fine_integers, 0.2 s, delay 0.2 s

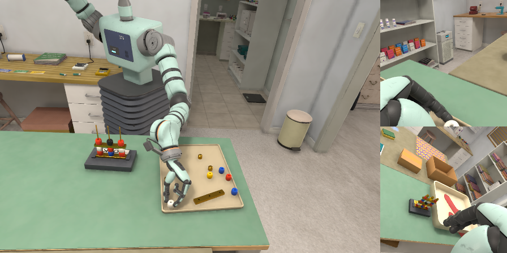R 406 4 474, 0 0 -100, 100 0 0, 81, tips 13 -10 103, 18 89 104, 3 90 105. L 541 695 24, 64 11 -76, 16 -99 0, 6, tips 13 -26 104, 13 -52 105, 6 -36 55. Base. Camera 882 936 536, -73 -44 -53, -56 82 9
40563,432,47385,22213,22210,26,8060,1259,-1033,10330,1784,8897,10428,338,8962,10529,54091,69536,2436,-28879,-2306,-10534,586,1267,-2553,10396,1293,-5152,10529,581,-3647,5545,0,0,0

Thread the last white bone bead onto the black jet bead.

40570,416,47383,22212,22208,30,8060,1258,-1031,10331,1785,8896,10429,337,8961,10529,53861,68259,7121,-28780,-2685,-10483,0,1373,-3175,10234,1388,-4490,10335,581,-3747,5345,-5,-4,3
